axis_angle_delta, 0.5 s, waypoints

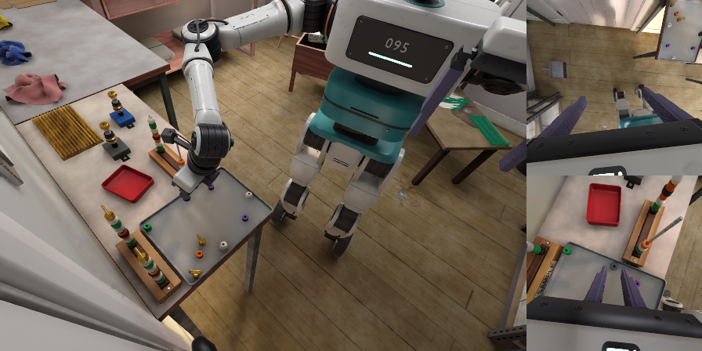R 528 -324 66, 0 -38 -93, -100 0 0, 31. L 380 159 393, 0 0 -100, 0 -100 0, 128. Base. Camera 802 9 667, -56 -25 -79, -49 87 8

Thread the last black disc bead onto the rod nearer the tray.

right position: 0.0 -1.8 -4.4; rotation: 0.11 -0.21 0.97 0.1
left position: 0.0 0.0 0.0
